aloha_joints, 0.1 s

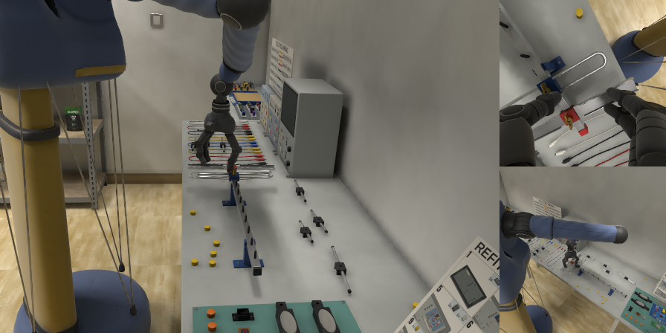R joints 35 87 -73 136 -65 -28 21, 331 -473 121, -2 0 -100, -36 93 1, 77, tips 0 -49 177, 15 50 178, -15 50 178. Torso joints 901. Base. Camera -588 -1599 676, 64 67 -37, 74 -67 6
[0.616, 1.512, -1.276, 2.366, -1.128, -0.482, 0.372, 0.51, 0.000, -0.049, 0.177, 0.015, 0.050, 0.178, -0.015, 0.050, 0.178, 0.901, 0.000, 0.000, 0.000]

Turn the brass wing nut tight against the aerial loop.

[0.621, 1.510, -1.270, 2.358, -1.134, -0.474, 0.365, 0.52, 0.000, -0.052, 0.177, 0.015, 0.051, 0.178, -0.015, 0.050, 0.178, 0.901, 0.000, 0.000, 0.000]
